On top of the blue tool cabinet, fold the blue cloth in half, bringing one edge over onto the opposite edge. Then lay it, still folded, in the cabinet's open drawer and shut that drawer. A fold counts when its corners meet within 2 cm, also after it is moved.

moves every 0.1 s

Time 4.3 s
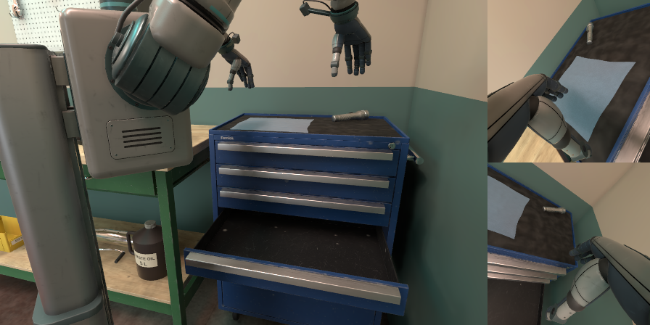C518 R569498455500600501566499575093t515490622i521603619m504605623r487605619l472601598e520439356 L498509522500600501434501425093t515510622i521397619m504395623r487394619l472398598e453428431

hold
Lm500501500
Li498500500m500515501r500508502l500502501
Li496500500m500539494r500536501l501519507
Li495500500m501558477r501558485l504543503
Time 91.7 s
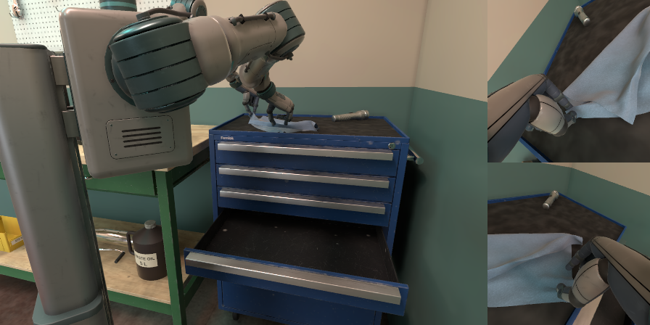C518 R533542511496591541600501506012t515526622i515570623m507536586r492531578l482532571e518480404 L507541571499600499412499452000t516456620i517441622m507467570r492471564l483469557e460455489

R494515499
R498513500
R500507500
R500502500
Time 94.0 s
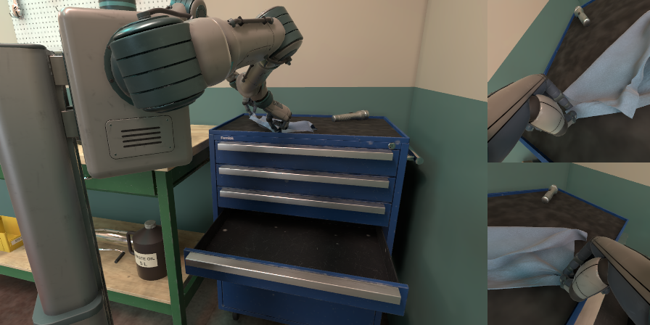C518 R531548510497590543600501505000t517542619i517555621m507532575r492529569l484530560e517482405 L506541571499600499412499452000t516455620i517441622m507467570r492471564l483469557e460455489

Rm500502504r499501501l500501504
Rt498500501i500499500m500502505r499501503l500501505
Rt499507498i501491498
Rt501515494i503483494m500500499r500500498l500500501
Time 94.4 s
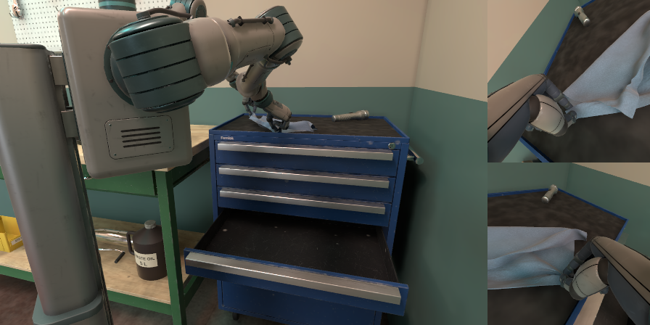C518 R531548510497590543600501505000t517542620i517555621m507534579r491530572l483531564e517482405 L506541571499600499412499452000t516455620i517441622m507467570r492471564l483469557e460455489

Rt501520490i504478491m500499496r500499496l501500497
Rt501522490i503478490
R500504500t501522490i501478489m500499496r500499496l501500496
R500505500m500499496r500499496l501500497
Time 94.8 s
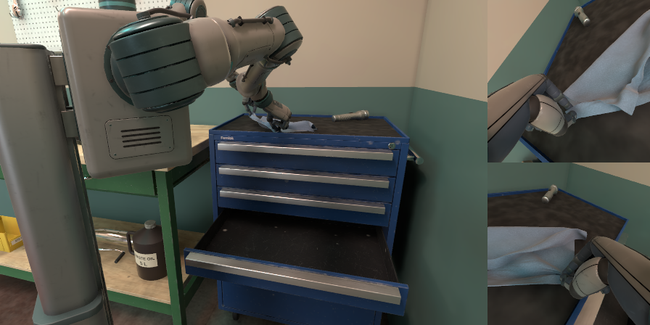C518 R531548510497590543600501505000t517544620i518553620m507533576r492529569l483531560e517482405 L506541571499600499412499452000t516455620i517441622m507467570r492471564l483469557e460455489

Rt501522489i504477489m500499496r500500496
Rt501522489m500499496r500500496
Rl500500499
R501504500r500500497
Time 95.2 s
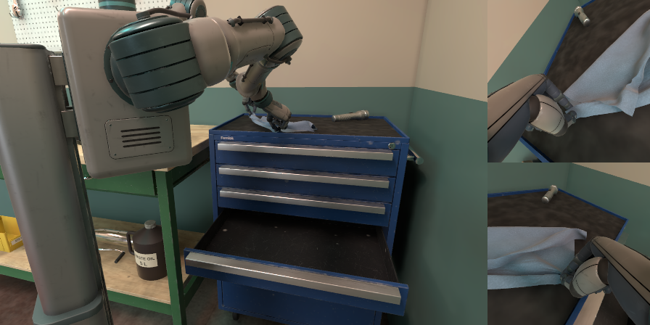C518 R531548510497590543600501505000t517545620i517554620m506532571r492529565l483531557e517482405 L506541571499600499412499452000t516455620i517441622m507467570r492471564l483469557e460455489

hold
R500505501
hold
R500504500
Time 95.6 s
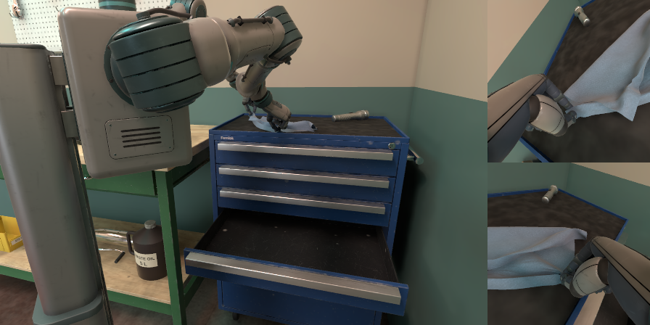C518 R531548510497590543600501505000t517545620i517554620m506532571r492529564l483531557e517482406 L506541571499600499412499452000t516455620i517441622m507467570r492471564l483469557e460455489

Rm501500499
hold
hold
Rm500500499
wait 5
R501499501500500501500
R501493500501501503500
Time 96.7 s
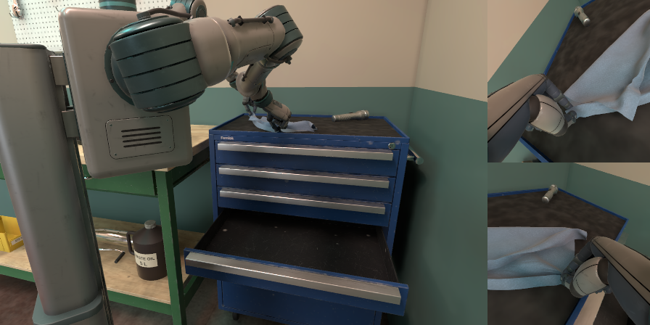C518 R531548511496590543600502504000t516545620i517554620m507533570r492529564l483531557e517482405 L507541571499600499412499452000t516455620i517441622m507467570r492471564l483469557e460455489

R501486500503502504500t502519491i504480491r500500498
R501482499504502505500t501511495i502487495l501500500
R500483499503501505500t502514494i503485494
R500490500t502517492i504482492
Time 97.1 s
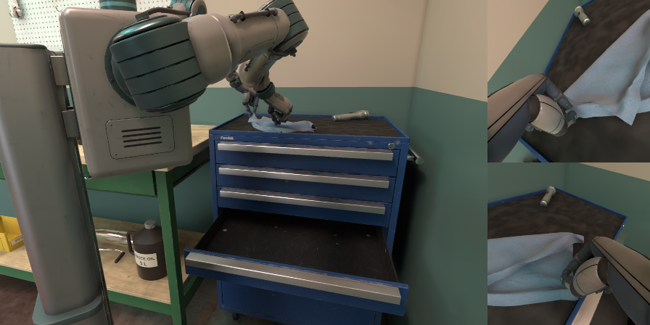C518 R531541510491588547600509502000t516545621i519554621m507533570r492529564l483531556e519478403 L507541571499600499412499452000t516455620i517441622m507467570r492471564l483469557e460455489

R501497500t502520491i503479491
Rt502522489i502477489
Rt503522488
Rt503521489i504478490m500499499
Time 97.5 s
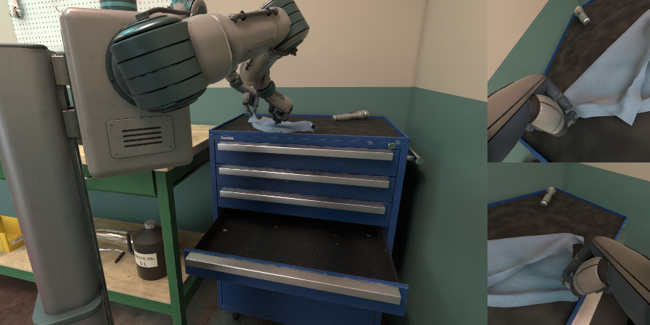C518 R531540511491588547600509502000t515545621i517554620m507533570r492529564l483531556e519478403 L507541571499600499412499452000t516455620i517441622m507467570r492471564l483469557e460455489

Rt502512495i503487495m500499498r500499497l500500498
Rt500502499i501497499
Rt500500499i500498499m500500499r500501499l501500502
Ri499498499m500500503r499502503l501500505
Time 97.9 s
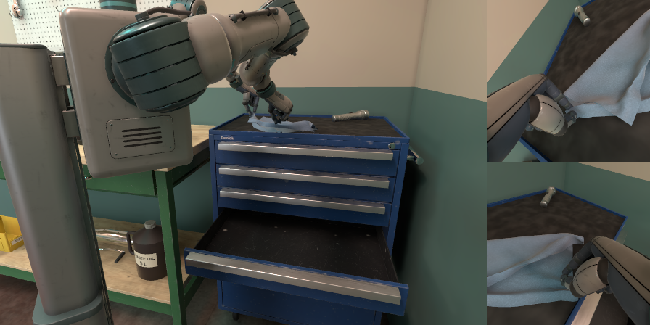C518 R531541511491588547600509502000t515543621i518555621m507533570r492528562l483531555e519478403 L507541571499600499412499452000t516455620i517441622m507467570r492471564l483469557e460455489

Rm500500505r499502505l501500507
Rm500500506r499501504l500500506
Rt499499501i499504501m500504515r499502512l499502513
hold
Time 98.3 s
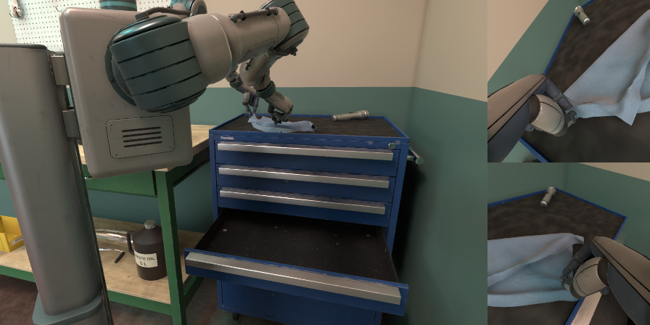C518 R531541510491588547600509502000t515542621i518556621m507534579r491530573l482531565e519478403 L507541571499600499412499452000t516455620i517441622m507467570r492471564l483469557e460455489

Ri498510502
Ri499506501
Ri500501500
Rt499502499i500501500
Rt499499499i499502500
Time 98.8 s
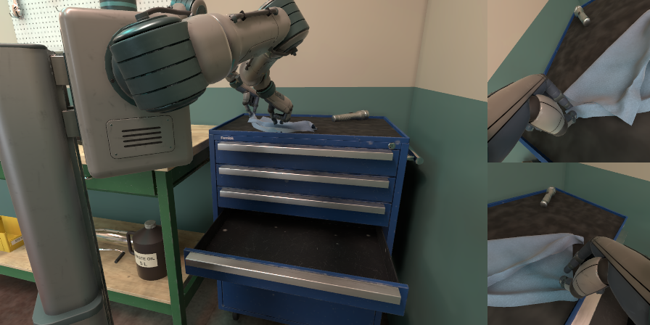C518 R531541511491588547600509502000t515540622i517562622m507536585r491532578l482532570e519478403 L507541571499600499412499452000t516455620i517441622m507467570r492471564l483469557e460455489

hold
Rt498498500
Rt499498500i500502501
Rt499503498
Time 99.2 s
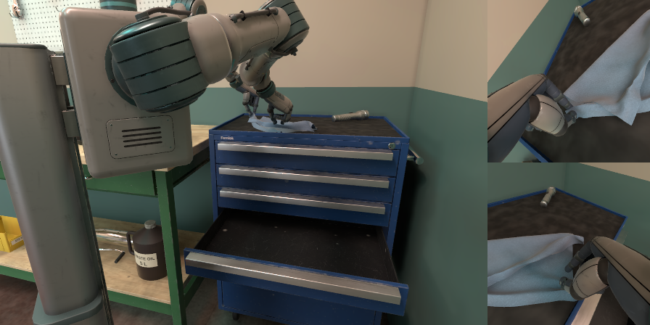C518 R531541511491588547600509502000t515538622i516566623m507537587r491532578l482532570e519478403 L507541571499600499412499452000t516455620i517441622m507467570r492471564l483469557e460455489

Rt501513494i501491498m500498497r500499496l501499498
Rt503522490i503479494m500498496l502499496
Rt502519492i503481495m500498496r500499496
Rt500506498i501498499m500498496r500499496l502500496
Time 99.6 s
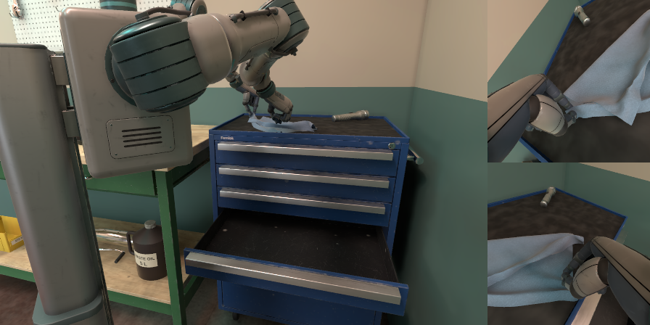C518 R531541511491588547600509502000t516546619i517556621m506537585r491531575l483531566e519478403 L507541571499600499412499452000t516455620i517441622m507467570r492471564l483469557e460455489

Rt498497502i499509502m500498496r500499496l502500496
Rt499500501i499506501m500498496r500499496l501499496
Rm500498496r500499496l501500497
Rt499503500m500498496r500499496l500500499
Ri500499500m500498496r500500497l500500501
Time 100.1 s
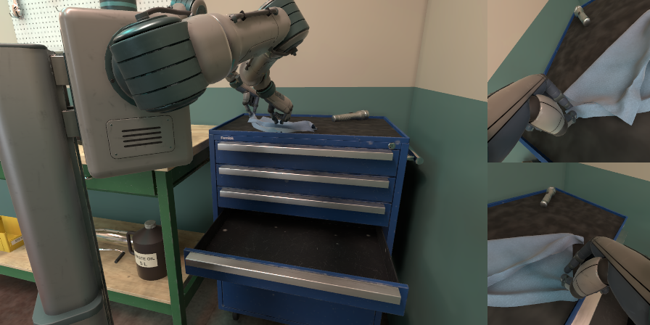C518 R531541511491588547600509502000t516543621i516562622m506536582r492529570l483531561e519478403 L507541571499600499412499452000t516455620i517441622m507467570r492471564l483469557e460455489

Rl500500502
hold
Rr500500499
Rm501498497
Rr500500499
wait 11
Rr500500499
hold
hold
R499500500499498499500t499501499m500499499r500501500l500501502
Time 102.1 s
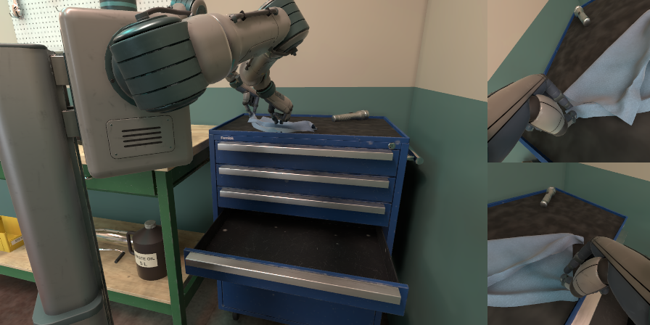C518 R531541511491588547600509502000t516544621i516561622m506535581r492530571l483531562e519478403 L507541571499600499412499452000t516455620i517441622m507467570r492471564l483469557e460455489

R499500501497495498500t498495500i499502500m500500501r500501503l500501505
R498500501495491498500t498488501i499503501m500501503r500501506l500501506
R498501501493488497500t498487501i499504501l499501505
R498501501492487496500m500501503r499501503
